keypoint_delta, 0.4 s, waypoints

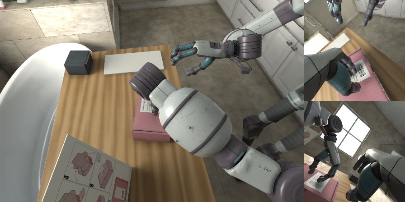R 113 524 555, -67 74 4, -74 -67 5, 70, tips 21 13 154, 30 103 154, 6 103 155. L 2 627 430, -2 99 -16, -3 -17 -99, 31, tips 21 -32 154, 30 -84 155, 6 -83 155. Base. Camera 723, -2 81 59, 100 2 0

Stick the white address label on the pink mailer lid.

R499501499503502500496496501t500500500i500500500m500500500 L513508499502498493503500501t500500499i501497501m501500500 B500500500
